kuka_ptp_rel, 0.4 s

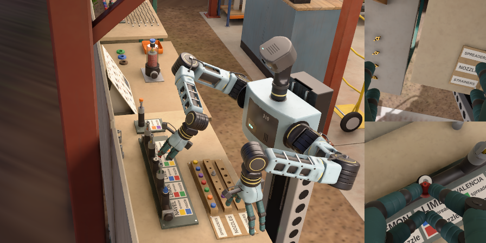R joints 118 21 -113 107 -96 89 33, 493 -107 1014, 42 -36 -84, -65 -76 0, 5, tips 19 -10 131, 19 11 131, -19 7 129, -19 -6 129. L joints 135 65 -117 87 -73 106 -70, 462 401 1126, 0 0 -100, 0 -100 0, 112, tips 19 66 131, 19 -66 131, -19 -66 131, -19 66 131. Torso joints 678. Base. Camera 1113 1166 2076, -40 -74 -54, -89 45 5

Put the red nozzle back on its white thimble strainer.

R: PTP_REL {A1 -0.12, A2 -4.78, A3 -5.24, A4 1.81, A5 -8.87, A6 2.33, A7 7.57}
R: GRIP(0.2)
R: SET_index({index_x 0.0, index_y 1.5, index_z 0.3})
R: SET_ring({ring_x 0.0, ring_y -0.7, ring_z 0.9})
L: PTP_REL {A1 -0.01, A2 -0.05, A3 0.00, A4 0.01, A5 0.02, A6 -0.01, A7 0.05}
